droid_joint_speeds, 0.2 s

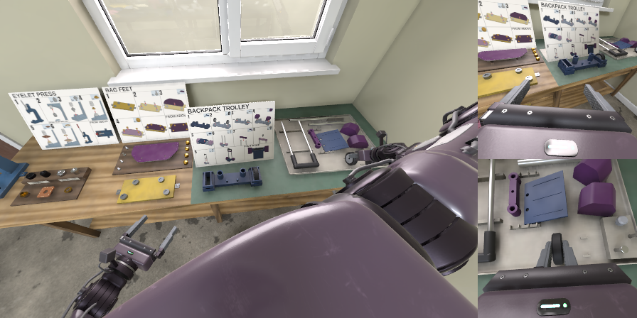R joints 3 95 -88 61 28 16 -54, 242 -788 67, 52 -24 -82, -42 -91 0, 21. L joints -33 65 -22 123 3 9 -147, 370 132 137, 63 -71 -33, -75 -66 0, 110. Torso joints 760. Base. Head -30 54. Camera 115 -39 711, 51 -29 -81, -50 -87 0

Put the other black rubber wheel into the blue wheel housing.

[-0.01, 0.21, 0.02, 0.22, -0.01, -0.01, 0.00, 1.00, -0.01, 0.00, 0.00, 0.00, 0.00, 0.01, 0.00, 0.00, 0.000, 0.000, 0.000, 0.00, 0.00, 0.00]
